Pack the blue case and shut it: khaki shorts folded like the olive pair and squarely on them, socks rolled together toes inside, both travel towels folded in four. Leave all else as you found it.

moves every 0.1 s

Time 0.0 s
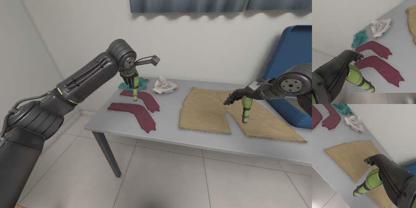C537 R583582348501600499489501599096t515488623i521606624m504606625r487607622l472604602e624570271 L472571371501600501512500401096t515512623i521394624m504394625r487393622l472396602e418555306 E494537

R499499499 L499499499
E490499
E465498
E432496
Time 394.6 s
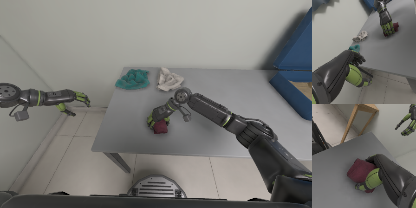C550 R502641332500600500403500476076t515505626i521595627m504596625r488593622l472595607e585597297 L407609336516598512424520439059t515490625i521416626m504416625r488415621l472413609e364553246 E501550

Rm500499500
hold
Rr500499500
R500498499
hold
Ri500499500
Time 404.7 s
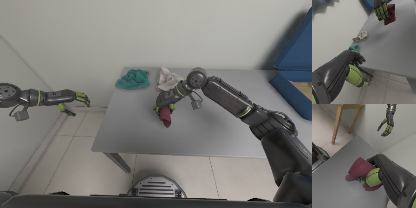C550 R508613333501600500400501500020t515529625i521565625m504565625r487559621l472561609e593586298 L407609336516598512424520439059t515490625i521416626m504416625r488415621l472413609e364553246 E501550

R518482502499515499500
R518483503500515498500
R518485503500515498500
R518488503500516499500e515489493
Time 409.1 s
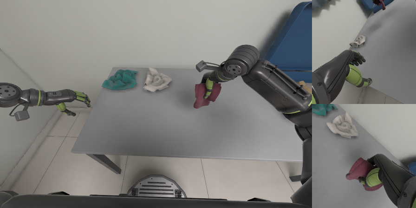C550 R554596350500599486502514599020t515529625i521564625m504565625r487559621l472561609e614572289 L407608336516598512424520439059t515490625i521416626m504416625r488415621l472413609e367553246 E501550

B506437499
B506433499
B506432499
R501499498 B506430499
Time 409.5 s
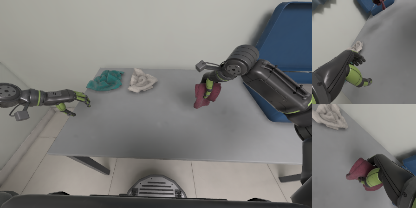C550 R554596350500599486502514599020t515529625i521564625m504565625r487559621l472561609e611572289 L407609336516598512424520439059t515490625i521416626m504416625r488415621l472413609e364553246 E501550

L500499499 B506430499
B506432499
B506434499
B506438499
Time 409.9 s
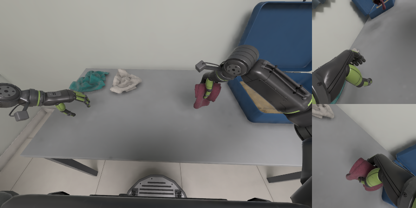C550 R553596350500599486502514599020t515529625i521564625m504565625r487559621l472561609e610572289 L406608336516598512424520438059t515490625i521416626m504416625r488415621l472413609e363553246 E501550

B505442499
B505448500
B504454500
B504460500
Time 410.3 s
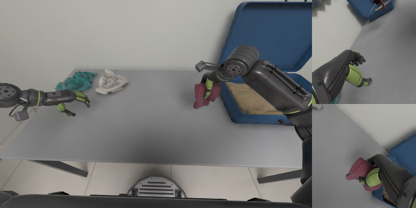C550 R553596350500599486502514599020t515529625i521564625m504565625r487559621l472561609e613572289 L406608336516598512424520439059t515490625i521416626m504416625r488415621l472413609e365553246 E501550

B503469499
B502477499
B501485500
hold
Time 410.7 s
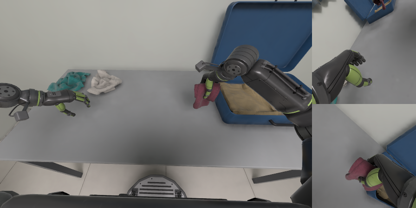C550 R553596349500599486502514599020t515529625i521564625m504565625r487559621l472561609e610572289 L406608336516598512424520439059t515490625i521416626m504416625r488415621l472413609e362553246 E501550

hold
B500500500
B500498500
hold
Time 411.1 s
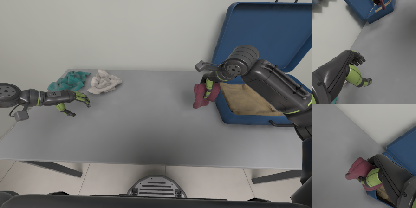C550 R554596350501599486502514599020t515529625i521564625m504565625r487559621l472561609e612572289 L407609336516598512424520438059t515490625i521416626m504416625r488415621l472413609e364553246 E501550

B501497499
B501496500
B500495500
B500495500
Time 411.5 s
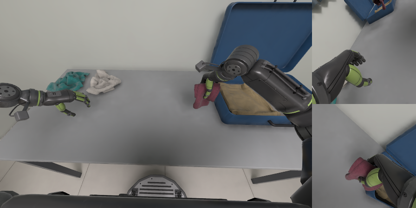C550 R554596349500599486502514599020t515529625i521564625m504565625r487559621l472561609e611572289 L406609336516598512424520439059t515490625i521416626m504416625r488415621l472413609e364553246 E501550

B501495500
B501495500
B500494500
B500493500
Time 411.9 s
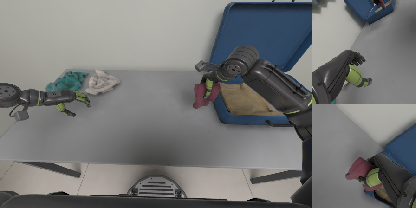C550 R554596350500599486502514599020t515529625i521564625m504565625r487559621l472561609e611572289 L407609336516598512424520439059t515490625i521416626m504416625r488415621l472413609e364553246 E501550

B501493500
B501492500
B501492500
B501491500
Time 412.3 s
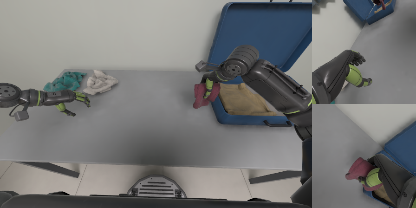C550 R554596350500599486502514599020t515529625i521564625m504565625r487559621l472561609e611572289 L406609336516598512424520439059t515490625i521416626m504416625r488415621l472413609e364553246 E501550

B501491500
B501491500
B501490499
B501490499
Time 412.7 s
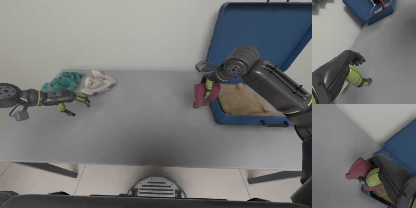C550 R554596350500599486502514599020t515529625i521564625m504565625r487559621l472561609e611572289 L407609336516598512424520439059t515490625i521416626m504416625r488415621l472413609e364553246 E501550

B500490500
B501490500
B501489500
B501489500
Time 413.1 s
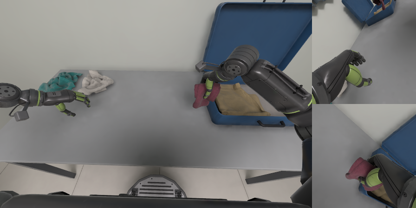C550 R554596350500599486502514599020t515529625i521564625m504565625r487559621l472561609e611572289 L406609336516598512424520439059t515490625i521416626m504416625r488415621l472413609e364553246 E501550

B501489500
R501499499 B501489500
B501489500
B501489500
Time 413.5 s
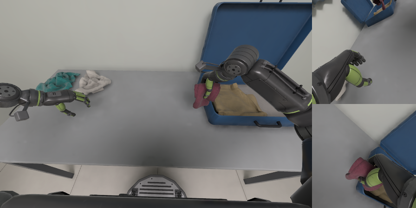C550 R554596350500599486502514599020t515529625i521564625m504565625r487559621l472561609e611572289 L406609336516598512424520439059t515490625i521416626m504416625r488415621l472413609e364553246 E501550

B501489500
B501489500
B501489500
B501489500
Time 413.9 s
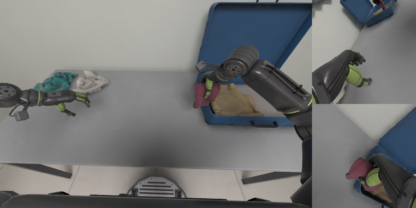C550 R554596350500599486502514599020t515529625i521564625m504565625r487559621l472561609e611572289 L406609336516598512424520439059t515490625i521416626m504416625r488415621l472413609e364553246 E501550

B501490500
B501490499
B501490499
B501490500
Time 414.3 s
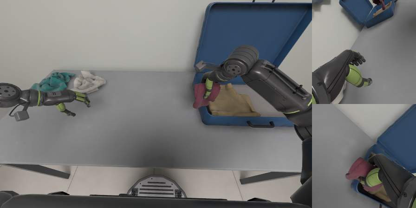C550 R554596350500599486502514599020t515529625i521564625m504565625r487559621l472561609e611572289 L406609336516598512424520439059t515490625i521416626m504416625r488415621l472413609e364553246 E501550

B501490500
B501491500
B500492500
B500492500
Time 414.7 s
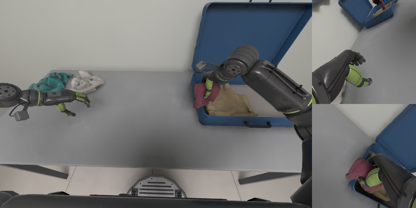C550 R554596350500599486502514599020t515529625i521564625m504565625r487559621l472561609e611572289 L406609336516598512424520439059t515490625i521416626m504416625r488415621l472413609e364553246 E501550

B501492500
B501492500
B501493500
B501494500
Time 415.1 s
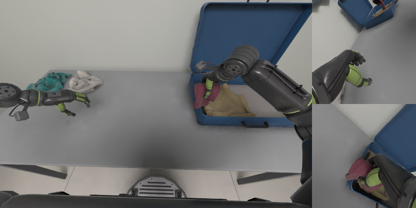C550 R554596350500599486502514599020t515529625i521564625m504565625r487559621l472561609e611572289 L406609336516598512424520439059t515490625i521416626m504416625r488415621l472413609e364553246 E501550

B501494500
B500495500
B500496500
B500496500
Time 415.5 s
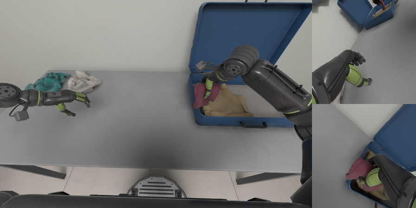C550 R554596350500599486502514599020t515529625i521564625m504565625r487559621l472561609e611572289 L406609336516598512424520439059t515490625i521416626m504416625r488415621l472413609e363553246 E501550

B500496500
B500497500
B500498500
hold
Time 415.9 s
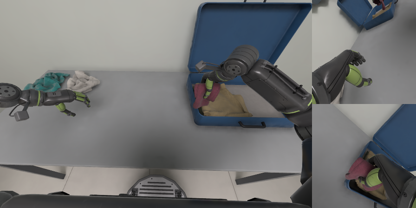C550 R554596350500599486502514599020t515529625i521564625m504565625r487559621l472561609e611572289 L406609336516598512424520439059t515490625i521416626m504416625r488415621l472413609e363553246 E501550

B501499500
B501498500
B501494500
B501487500
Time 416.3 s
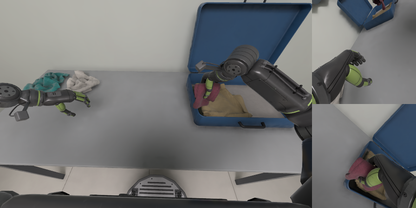C550 R554596350501599486502514599020t515529625i521564625m504565625r487559621l472561609e612572289 L407609336516598512424520439059t515490625i521416626m504416625r488415621l472413609e364553246 E501550

B502477499
B502468499
B503460499
B504453500
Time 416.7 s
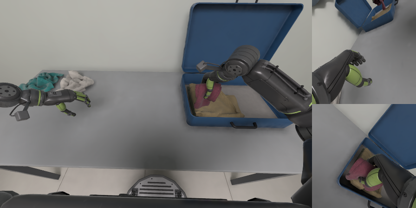C550 R555596350500599486502514599020t515529625i521564625m504565625r487559621l472561609e615572288 L407609336516598512424520439059t515490625i521416626m504416625r488415621l472413609e367553246 E501550

B505446500
B506441499
B506437499
B506434499
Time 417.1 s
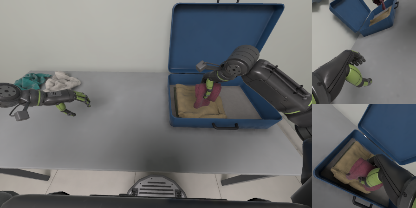C550 R554596350500599486502514599020t515529625i521564625m504565625r487559621l472561609e615572289 L407609336516598512424521439059t515490625i521416626m504416625r488415621l472413609e368553246 E501550

B506432499
B507431499
B506432499
B506434499
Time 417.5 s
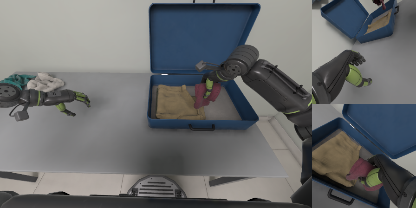C550 R554596350500599486502514599020t515529625i521564625m504565625r487559621l472561609e614572289 L406608336516598512424520439059t515490625i521416626m504416625r488415621l472413609e367553246 E501550

B506436499
B506441500
B505447500
B504453499
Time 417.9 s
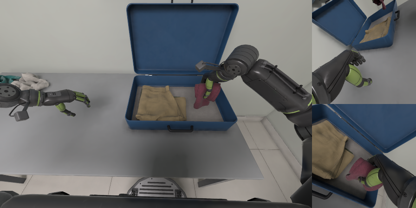C550 R553596350500599486502514599020t515529625i521564625m504565625r487559621l472561609e610572289 L406608336516598512424520438059t515490625i521416626m504416625r488415621l472413609e362553246 E501550

B503460499
B503467500
B502476500
B501485500
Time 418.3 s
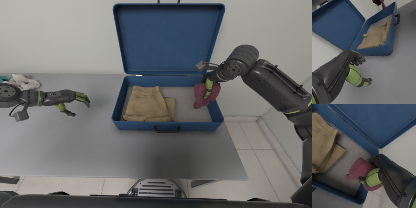C550 R553596350500599486502514599020t515529625i521564625m504565625r487559621l472561609e611572289 L406608336516598512424520439059t515490625i521416626m504416625r488415621l472413609e363553246 E501550

hold
hold
hold
hold
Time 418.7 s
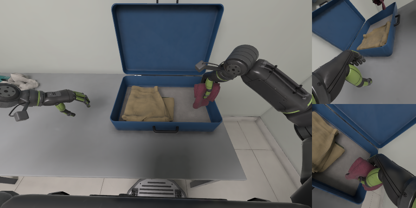C550 R554596350500599486502514599020t515529625i521564625m504565625r487559621l472561609e611572289 L406609336516598512424520438059t515490625i521416626m504416625r488415621l472413609e364553246 E501550

hold
hold
hold
hold
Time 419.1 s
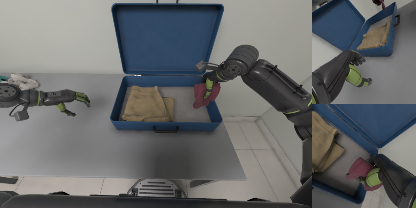C550 R554596350500599486502514599020t515529625i521564625m504565625r487559621l472561609e611572289 L406609336516598512424520439059t515490625i521416626m504416625r488415621l472413609e363553246 E501550

hold
hold
E493501
E472503
E443506
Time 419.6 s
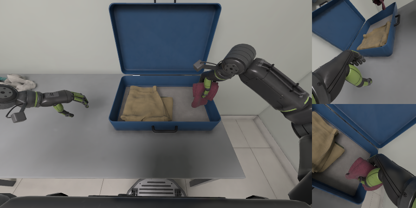C550 R550596351501599486499514599020t515529625i521564625m504565625r487559621l472561609e609572293 L403609333516598513426520436059t515490625i521416626m504416625r488415621l472413609e363553241 E500550

E421508
E419508
E440506
hold
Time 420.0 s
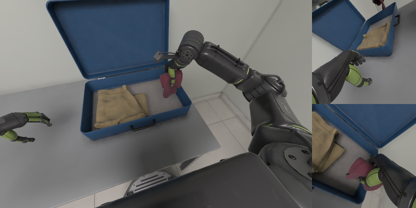C552 R511596362505599487468514594020t515529625i521564625m504565625r487559621l472561609e585571325 L377608299511598517450520416059t515490625i521416626m504416625r488415621l472413609e368552200 E481552

R501499499
hold
hold
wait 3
R501500500
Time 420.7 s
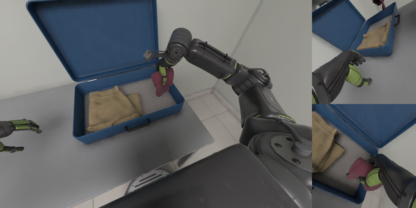C552 R505595363506599487463514592020t515529625i521564625m504565625r487559621l472561609e581571329 L374608293510598518454520414059t515490625i521416626m504416625r488415621l472413609e370552194 E479552

R500502501502500501500
R500504502
R500504502502500501500
R500503502502500501500
